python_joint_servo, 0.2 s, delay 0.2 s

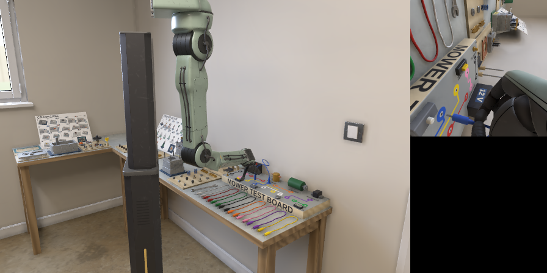R joints -36 -4 85 52 -33 -128, 474 382 99, 76 30 -58, -37 93 0, 0, tips 23 46 129, 25 62 132, 9 54 75, -14 52 67. Torso joints 840. Base. Camera -58 -1091 671, 16 96 -23, 99 -16 0
arm.servo_j([-0.631, -0.064, 1.480, 0.904, -0.568, -2.226])
arm.gripper.move(0.000)
arm.move_thumb(0.023, 0.046, 0.129)
arm.move_index(0.025, 0.062, 0.132)
arm.move_middle(0.009, 0.054, 0.075)
arm.move_ring(-0.014, 0.052, 0.067)
torso.move(0.840)
base.move(0.000, 0.000, 0.000)

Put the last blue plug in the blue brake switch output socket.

arm.servo_j([-0.628, -0.059, 1.457, 0.928, -0.559, -2.256])
arm.move_thumb(0.024, 0.059, 0.122)
arm.move_index(0.028, 0.050, 0.123)
